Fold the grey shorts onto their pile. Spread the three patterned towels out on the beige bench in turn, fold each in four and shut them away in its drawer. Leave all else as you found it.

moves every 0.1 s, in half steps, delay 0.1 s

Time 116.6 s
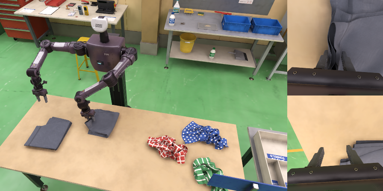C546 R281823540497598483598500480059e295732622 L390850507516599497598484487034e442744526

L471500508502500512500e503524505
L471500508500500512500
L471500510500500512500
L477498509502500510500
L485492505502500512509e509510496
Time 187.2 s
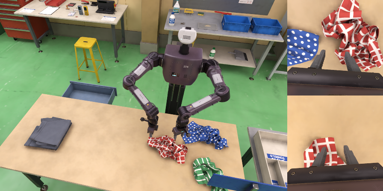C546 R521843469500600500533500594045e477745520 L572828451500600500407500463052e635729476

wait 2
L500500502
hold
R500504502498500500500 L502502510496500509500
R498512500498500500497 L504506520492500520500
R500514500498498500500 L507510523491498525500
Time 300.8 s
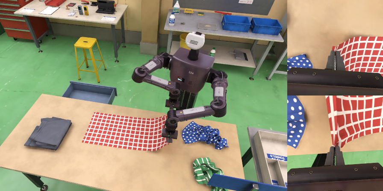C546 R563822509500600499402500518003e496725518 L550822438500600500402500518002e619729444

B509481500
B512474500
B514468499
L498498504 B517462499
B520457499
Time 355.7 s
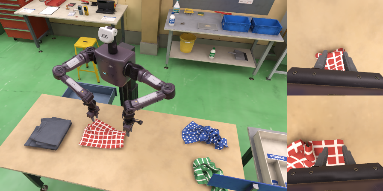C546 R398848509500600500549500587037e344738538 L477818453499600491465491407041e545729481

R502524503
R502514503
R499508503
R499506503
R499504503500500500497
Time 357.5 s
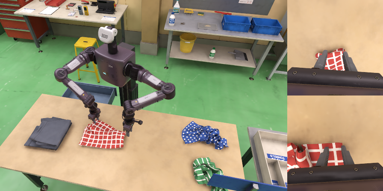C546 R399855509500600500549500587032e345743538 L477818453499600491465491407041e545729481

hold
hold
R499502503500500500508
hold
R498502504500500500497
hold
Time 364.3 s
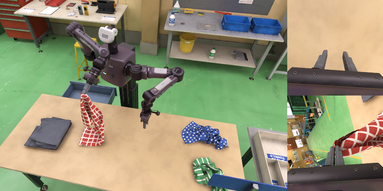C546 R406722467456554428528584546002e384663564 L508813467497599483464483408041e565729525

R503416482490500506500
R502418485490500506500
R501418487488500507500e527492516
R501420490488500507500e527492516
R502420492489500505500e524494511
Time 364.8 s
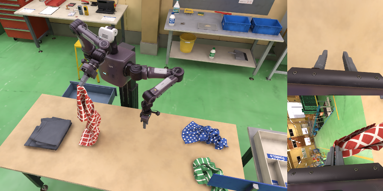C546 R407700462453544424523590538002e389661568 L508813467497599483464483408041e565729525

R502420492490500504500e521496508
R502422492492500505500e525498506
R502422492490500506500e527498505
R500422493490500506500e525500503
R501422494490500506500e525500503
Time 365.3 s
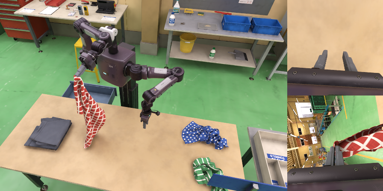C546 R408678458451535420518594530002e395660571 L508813467497599483464483408041e565729524

R502424496492500505500e521502496
R502424499490500504500e521504492
R502430499490500504500
R498456501493500504500
hold
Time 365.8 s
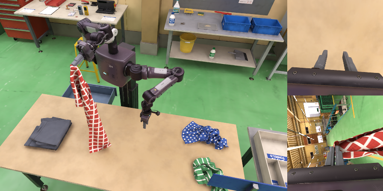C546 R409658456450527418514596523002e401660571 L508813467497599483464483408041e565729524

R499498506
R499498506
hold
hold
L500498500
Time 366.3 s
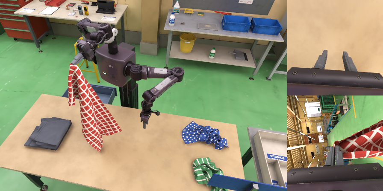C546 R409658456449526418513596523002e402660571 L508813468497599483464483408041e565729524

R500500507 L500500500
hold
hold
hold
hold
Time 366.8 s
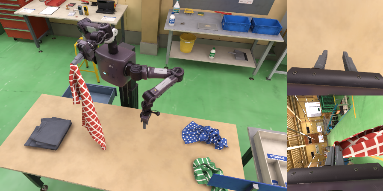C546 R409658457449526418514596523002e402660571 L508813467497599483464483408041e565729524

hold
hold
hold
hold
hold
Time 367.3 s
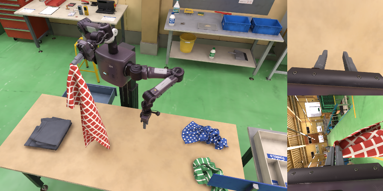C546 R409658457449526418514596523002e402660571 L508813467497599483464483408041e565729524

hold
hold
hold
hold
hold
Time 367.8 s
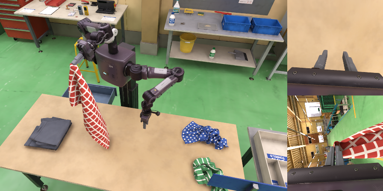C546 R409658457449526418514596523002e402660571 L508813467497599483464483408041e565729524

hold
hold
hold
hold
hold
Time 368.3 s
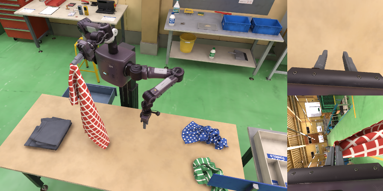C546 R409658457449526418514596523002e402660571 L508813467497599483464483408041e565729524

hold
hold
hold
hold
hold
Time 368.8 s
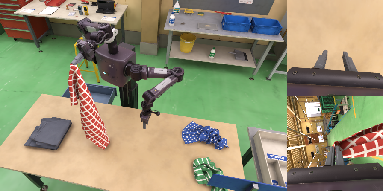C546 R409658457449526418514596523002e402660571 L508813467497599483464483408041e565729524

hold
hold
hold
hold
hold
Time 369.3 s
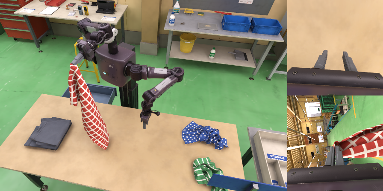C546 R409658457449526418514596523002e402660571 L508813467497599483464483408041e565729524

hold
hold
hold
hold
hold
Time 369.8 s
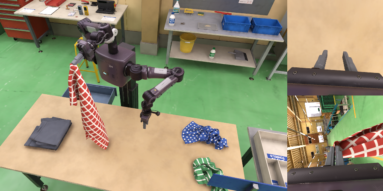C546 R409658457449526418514596523002e402660571 L508813467497599483464483408041e565729524

hold
hold
hold
hold
hold
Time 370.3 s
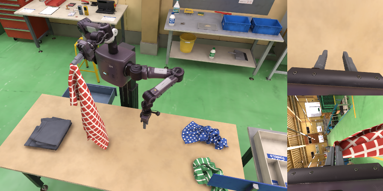C546 R409658457449526418514596523002e402660571 L508813467497599483464483408041e565729524

hold
hold
hold
hold
hold
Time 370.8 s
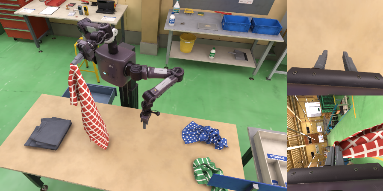C546 R409658457449526418514596523002e402660571 L508813467497599483464483408041e565729524

hold
hold
hold
hold
hold
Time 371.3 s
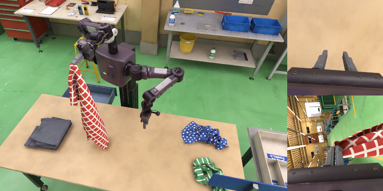C546 R409658457449526418514596523002e402660571 L508813467497599483464483408041e565729524

hold
hold
hold
hold
hold
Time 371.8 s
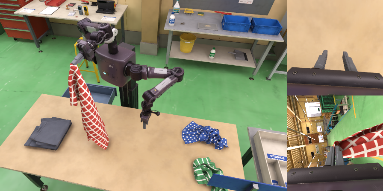C546 R409658457449526418514596523002e402660571 L508813467497599483464483408041e565729524

hold
hold
hold
hold
R485518517502500499500
R470536531503500498500
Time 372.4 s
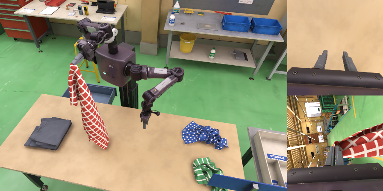C546 R409659457450526418514596523002e400660572 L508813467497599483464483408041e565729524

R462542538505500497500
R462544538507500496500
R465544534505500497500
R466544533505500497500e459500521
R466544533505500497500e460500523
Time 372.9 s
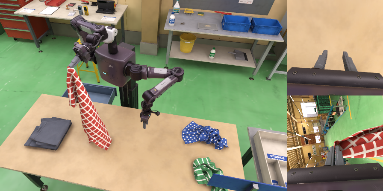C546 R399671466451532419516595527002e386659579 L508813467497599483464483408041e565729524

R465542534505500497500e458504519
R462542533507500496500e457506518
R459544533507500496500
R461544532505500497500
R461542532505502497500
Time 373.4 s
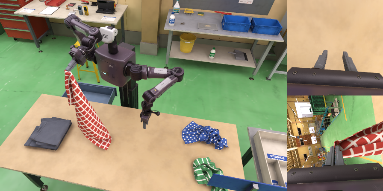C546 R390682473452537421519593532002e375660584 L508813467497599483464483408041e565729524

R461542532505502497500
R463544531505500497500
R460544530e460516523
R458542531503500498500e463516523
R458542531505500497500e462520522
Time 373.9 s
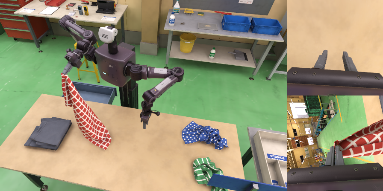C546 R379695480453542422521591536002e363664589 L508813467497599483464483408041e565729524

R458544531505500497500e461522520
R457544529505500497500e461524520
R460540527505500497500e465524520
R476524518
hold
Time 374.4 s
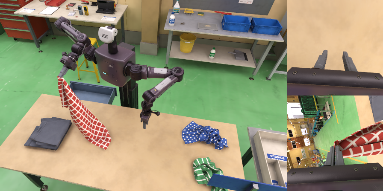C546 R368707488454547424524588540002e352670596 L508813467497599483464483408041e565729524

hold
R502498503
hold
hold
hold
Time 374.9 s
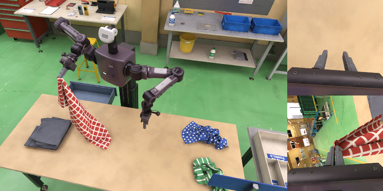C546 R367708488454547425524588540002e351671596 L508813467497599483464483408041e565729524

hold
hold
hold
hold
hold
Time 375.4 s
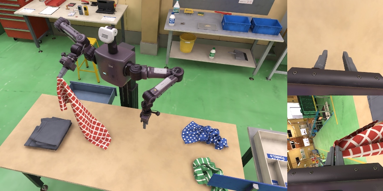C546 R367708488454547425524588540002e351671596 L508813467497599483464483408041e565729524

hold
hold
hold
hold
hold
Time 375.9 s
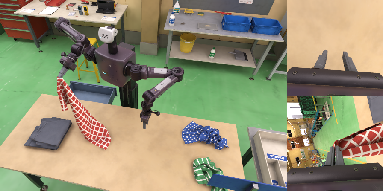C546 R367708488454547425524588540002e351671596 L508813467497599483464483408041e565729524

hold
hold
hold
hold
hold
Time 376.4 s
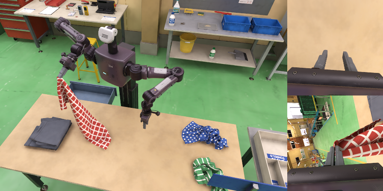C546 R367708488454547425524588540002e351671596 L508813467497599483464483408041e565729524

hold
hold
hold
hold
hold
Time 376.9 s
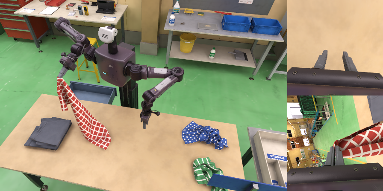C546 R367708488454547425524588540002e351671596 L508813467497599483464483408041e565729524

hold
hold
hold
hold
hold
